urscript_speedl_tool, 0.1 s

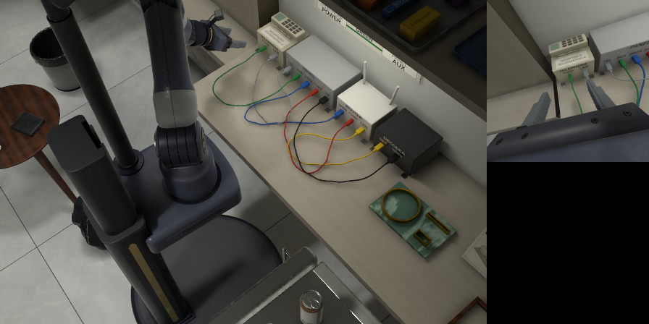R -137 1254 1319, 62 62 49, 62 0 -79, 70. Camera 1418, -7 83 55, 100 9 0

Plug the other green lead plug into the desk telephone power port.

halt
